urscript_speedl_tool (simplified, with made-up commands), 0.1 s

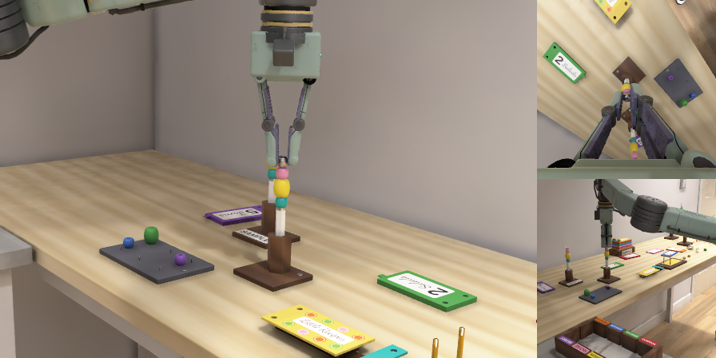R 23 176 918, 1 100 0, -100 1 6, 11. Camera 343, 1 23 97, 100 -3 0

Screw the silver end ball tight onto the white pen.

speedl(in_tool([0.004, -0.004, 0.001, 0.02, 0.02, 2.03]), a=5)
rq_move(239)
